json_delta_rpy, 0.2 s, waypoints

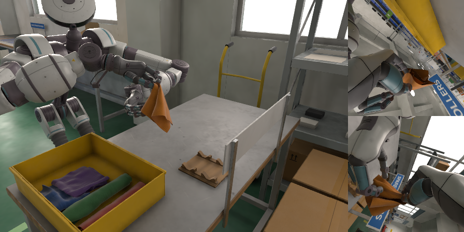R 775 -79 1179, 95 1 -32, -1 100 0, 0, tips 22 45 154, 30 64 155, 6 63 155. L 753 -78 1079, 98 1 21, 0 100 0, 37, tips 21 -29 153, 30 -86 154, 6 -86 154. Base. Camera 1384 -729 1465, -56 71 -42, 78 62 1

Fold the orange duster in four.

{"right": {"position": {"x": 0.0, "y": 0.0, "z": 0.1}, "thumb": {"thumb_x": 3.2, "thumb_y": 32.2, "thumb_z": -12.9}, "index": {"index_x": -0.7, "index_y": -22.3, "index_z": -10.1}, "middle": {"middle_x": 0.7, "middle_y": -9.8, "middle_z": -5.1}}, "left": {"position": {"x": 2.8, "y": 1.5, "z": -1.0}, "rotation": {"roll": -0.1, "pitch": 0.2, "yaw": 0.0}, "thumb": {"thumb_x": 0.0, "thumb_y": 0.5, "thumb_z": -0.6}, "index": {"index_x": 0.0, "index_y": -0.1, "index_z": 0.0}, "middle": {"middle_x": 0.0, "middle_y": -0.1, "middle_z": 0.0}}, "base": {"forward": -0.1, "left": 0.2, "turn_left": 0.0}}
